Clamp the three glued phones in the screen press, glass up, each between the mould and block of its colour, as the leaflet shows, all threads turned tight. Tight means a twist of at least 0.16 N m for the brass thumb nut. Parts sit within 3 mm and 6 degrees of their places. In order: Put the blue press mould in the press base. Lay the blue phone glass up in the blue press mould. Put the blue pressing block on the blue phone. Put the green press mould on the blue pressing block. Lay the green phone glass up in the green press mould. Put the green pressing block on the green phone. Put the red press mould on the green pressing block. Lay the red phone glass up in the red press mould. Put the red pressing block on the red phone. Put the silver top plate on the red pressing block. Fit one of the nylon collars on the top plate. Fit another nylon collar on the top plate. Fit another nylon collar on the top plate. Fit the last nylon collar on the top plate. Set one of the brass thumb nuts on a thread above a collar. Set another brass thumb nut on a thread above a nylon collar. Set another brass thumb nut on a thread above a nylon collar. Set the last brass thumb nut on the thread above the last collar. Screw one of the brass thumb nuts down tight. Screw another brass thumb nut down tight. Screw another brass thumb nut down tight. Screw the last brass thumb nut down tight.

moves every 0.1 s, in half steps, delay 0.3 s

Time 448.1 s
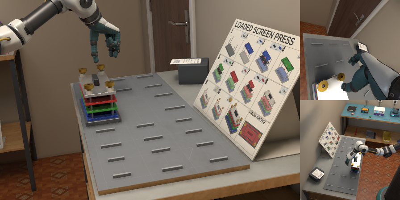C518 R456575597499600500551501586070t515504624i523589625m506589625r490540566l478539559e379550539

R498526527500472500500
R497526514503486499500
R497524503
hold
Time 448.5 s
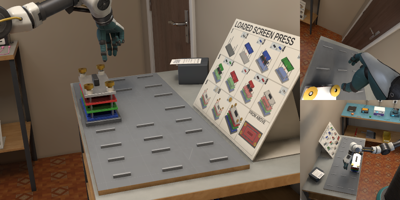C518 R458578608499600499517501599070t515504624i523589625m506589625r490540566l478539559e386534548

R496500499
hold
hold
hold
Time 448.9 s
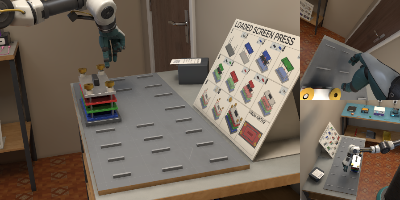C518 R458583610500600500511500599070t515504624i523589625m506589625r490540566l478539559e387529550

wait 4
R494494498
hold
hold
hold
R486496486
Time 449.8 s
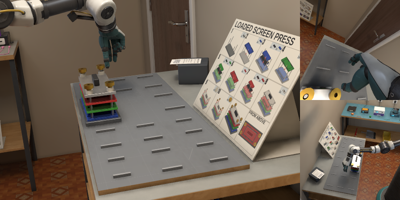C518 R458583610500600500511500599070t515504624i523589625m506589625r490540566l478539559e387529550

R477496471
R481498467
R491500468
R490500466497500501500t505489500
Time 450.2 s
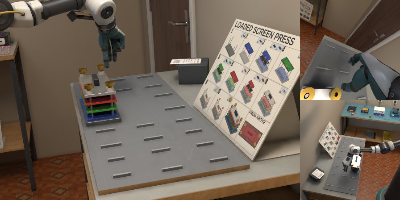C518 R457583609500600500511500599070t515504624i523589625m506589625r490540566l478539559e386532549

R484502464t506486500
R477502471t509484500
R471498486t511488500
R473496502t507495500
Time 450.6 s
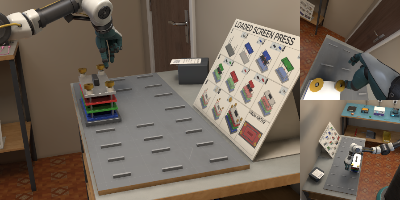C518 R456582603501600500511500599060t509515624i523589625m506589625r490540566l478539559e385540543

R480498513t499503500
R487498523t497506500
R493498527
R501496529t498504500
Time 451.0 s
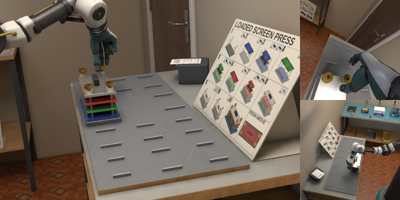C518 R451583599500600500511500599076t519498624i523589625m506589625r490540566l478539559e382546539

R508494529t497506501
R514494523t493508501
R521496513t491509501
R524496499t488507500
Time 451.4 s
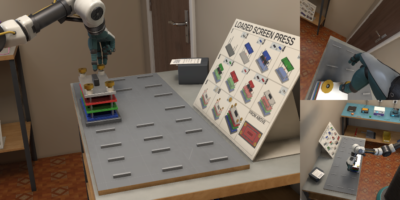C518 R450583604499600499511501599075t520499624i523589625m506589625r490540566l478539559e381545543

R521498485t488502499
R515496474t490498499
R507496466t494494499
R495498464t498490499
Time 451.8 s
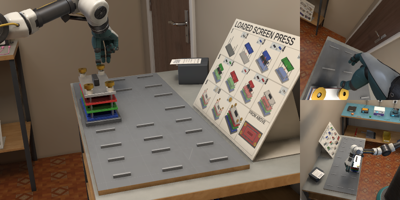C518 R453583608500600500511500599064t518510625i523589625m506589625r490540566l478539559e383539547

R486498466t502488500
R477498476t504489500
R475498488t507492500
R477498499t506497500
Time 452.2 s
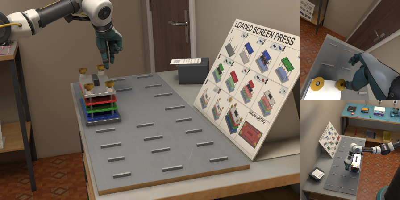C518 R456583603500600500511500599062t507512624i523589625m506589625r490540566l478539559e385540543

R480496511t504502501
R487496521
R491498527t501504501
R498496532
